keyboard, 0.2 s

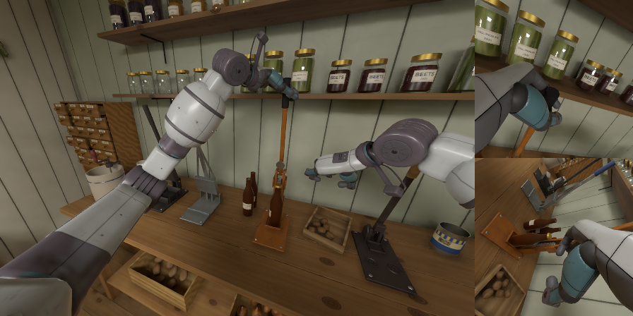R 313 280 497, 32 79 52, -85 -1 53, 31, tips 24 23 135, 24 93 136, 9 54 93. L 195 -3 625, 86 51 3, -11 23 -97, 7, tips 22 -41 153, 30 -68 155, 6 -69 155. Camera 615, 0 36 93, 100 0 0

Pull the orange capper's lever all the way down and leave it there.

R> d1 L> x7 thumb 0 -4 0 index 0 1 0 middle 0 2 0
